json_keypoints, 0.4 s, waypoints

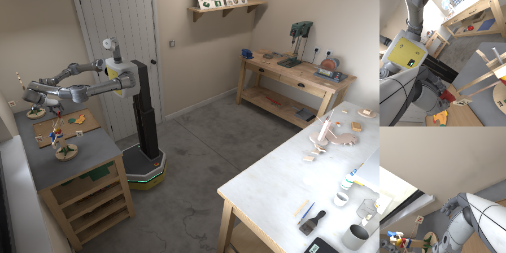R 674 -196 1145, -3 96 -28, 92 -8 -39, 76, tips 11 5 134, 26 96 135, 7 97 136, -11 43 71. L 620 39 1147, -9 -24 -97, 97 -22 -4, 7, tips 17 -39 134, 26 -62 135, 7 -62 135, -11 -47 60. Base. Camera 797 1778 2081, -53 -61 -59, -76 65 0
{"right": {"points": [678.6, -311.5, 1177.6, 630.6, -192.5, 1163.2, 718.3, -200.0, 1126.0], "thumb": [11.1, 4.9, 133.9], "index": [25.9, 96.4, 135.1], "middle": [7.0, 97.1, 135.6], "ring": [-10.7, 43.3, 71.2]}, "left": {"points": [631.3, 67.9, 1262.5, 633.1, 35.9, 1146.1, 606.7, 42.0, 1147.2], "thumb": [16.6, -38.9, 134.1], "index": [25.6, -62.2, 135.2], "middle": [6.6, -62.1, 135.0], "ring": [-10.7, -47.1, 60.1]}, "base": [0.0, 0.0, 0.000]}

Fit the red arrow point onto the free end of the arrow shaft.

{"right": {"points": [678.8, -311.7, 1177.3, 630.8, -192.7, 1162.8, 718.3, -200.1, 1125.6], "thumb": [10.8, 4.9, 133.9], "index": [26.0, 96.5, 135.1], "middle": [7.1, 97.6, 135.4], "ring": [-10.7, 43.2, 71.1]}, "left": {"points": [633.9, 72.1, 1262.2, 631.5, 41.7, 1145.7, 612.2, 46.6, 1146.5], "thumb": [14.6, -55.0, 128.2], "index": [23.6, -54.2, 132.4], "middle": [6.1, -54.3, 131.4], "ring": [-10.7, -47.1, 60.0]}}
